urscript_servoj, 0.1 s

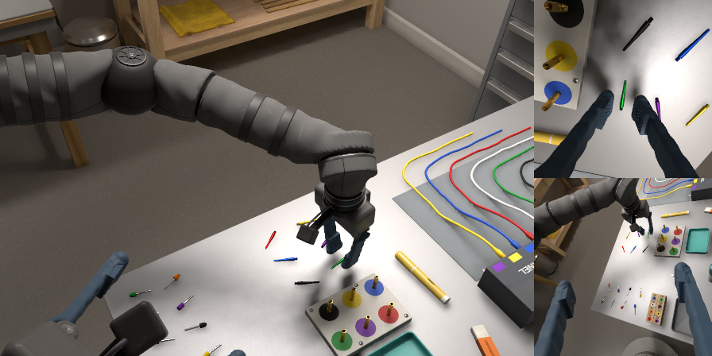R joints 51 39 -18 142 -136 111 8, 419 -85 375, 45 69 -57, 66 -69 -31, 124. L joints 81 18 -99 49 -119 86 -147, 708 192 30, 10 4 -99, -42 91 0, 24. Camera 453 -341 798, 15 69 -71, 98 -21 0
servoj([0.8968, 0.6746, -0.3103, 2.4812, -2.3803, 1.9306, 0.1435]) # right
rq_move(0) # right
servoj([1.4197, 0.3145, -1.7210, 0.8611, -2.0842, 1.5090, -2.5647]) # left
rq_move(205) # left

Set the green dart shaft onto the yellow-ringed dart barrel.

servoj([0.8957, 0.6742, -0.3091, 2.4812, -2.3791, 1.9300, 0.1430]) # right
servoj([1.4107, 0.2102, -1.7145, 0.5983, -1.9864, 1.6143, -2.7694]) # left
